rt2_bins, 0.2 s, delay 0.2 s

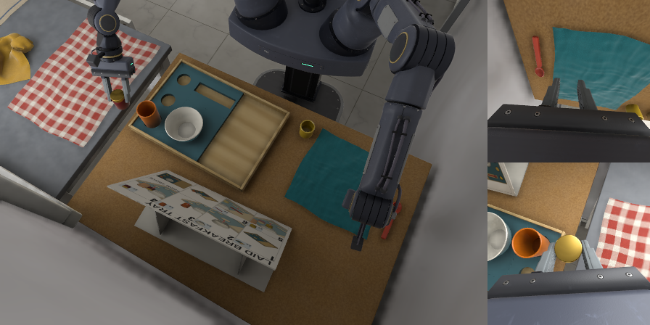R 506 -428 894, 51 16 -84, 29 -96 0, 42. L 550 347 884, -34 14 -93, -8 -99 -12, 30. Base. Camera 879 165 1792, -33 -17 -93, -38 92 -3

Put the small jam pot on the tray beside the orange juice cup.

0 107 156 120 128 128 125 173 128 128 128 128 128 128 186 128 128 128
